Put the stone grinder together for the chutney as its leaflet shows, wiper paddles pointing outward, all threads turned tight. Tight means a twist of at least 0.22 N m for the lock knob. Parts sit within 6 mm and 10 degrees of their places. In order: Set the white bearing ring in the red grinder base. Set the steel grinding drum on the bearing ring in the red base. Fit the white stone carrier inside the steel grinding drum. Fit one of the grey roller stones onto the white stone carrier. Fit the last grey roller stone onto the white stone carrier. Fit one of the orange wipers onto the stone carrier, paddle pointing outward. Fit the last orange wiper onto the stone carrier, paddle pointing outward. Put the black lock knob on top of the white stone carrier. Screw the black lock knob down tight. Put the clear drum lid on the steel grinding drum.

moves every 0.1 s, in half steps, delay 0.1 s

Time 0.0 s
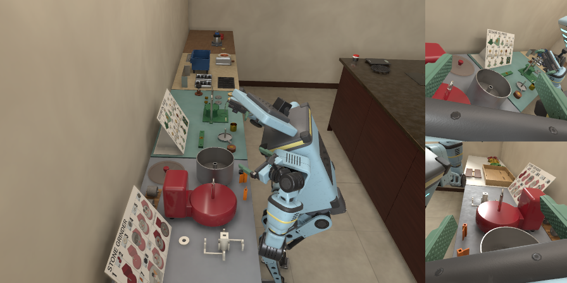C534 R537718635483506402408464514110e585773723 L544701515438508578574473562110e568772459

hold
R500494500 L500496500
R502482500e505478503 L502484500e496484501
R504468499500500502500e509460504 L504468499500500502500e496470503
R502454500e509448503 L504456499e498458500
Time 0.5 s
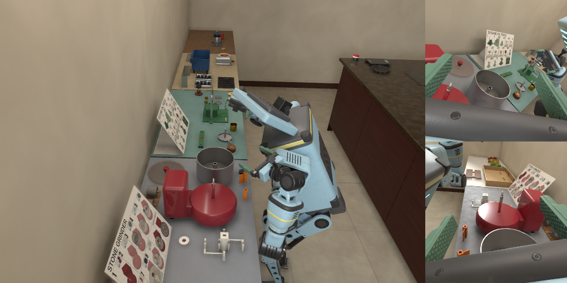C534 R537715635483506402408463514110e585771723 L544698515438507578574473562110e567770459

R502446500e502442502 L502446500e500448498
R502446500e504444501 L502448500e500448498
R502456500e508452499 L502456500500500502500e500458502
R502460500500500502500e510456498 L502460498e501464504
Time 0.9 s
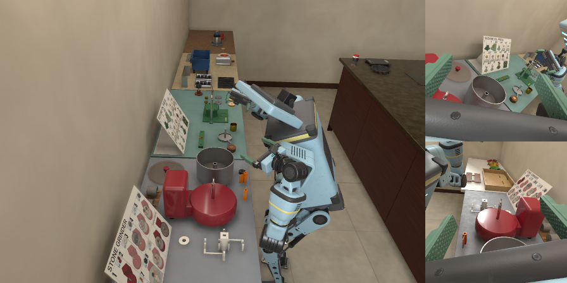C534 R538703635483506402408463514110e586758724 L545687514438507578574474562110e567759459

R500462500e511456496 L502462498e503464504
R500458500e511454496 L502458500e505460503
R500460500e513454494 L500460500e505460505
R500462500e515454493 L498462500e505462505
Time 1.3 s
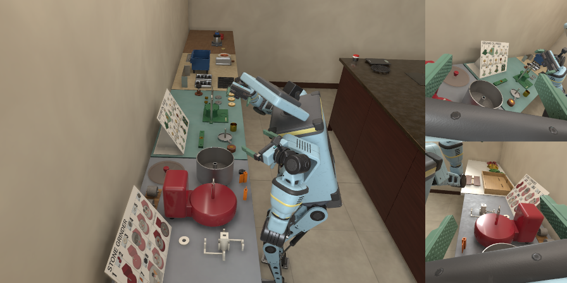C534 R538694635483506402409462514110e588748723 L545677514438506578574474562110e568750460

R496470501500500498500e519460492 L496468501500500498500e505468507
R494484501e523468490 L494480501e506480513
R494500501499500496500 L492496501500498498500
R496506501 L492504501
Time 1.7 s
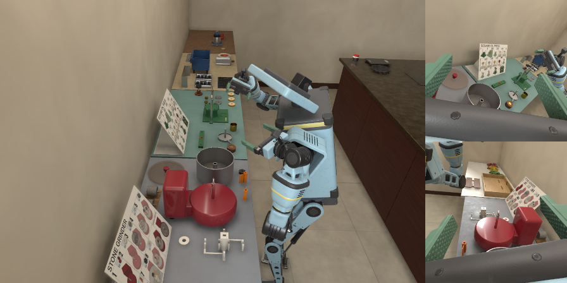C534 R537688635483506402408463514110e592739721 L545671515438507578574474562110e569743462

L498502500500500498500
hold
hold
hold
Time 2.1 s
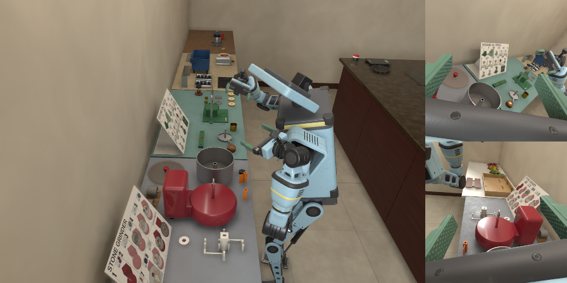C534 R537689635483506402408464514110e593739721 L544672515438508578574473562110e569743462

R498498502
R494498501501502504500
R490498502501506506500
R486500503501508508500
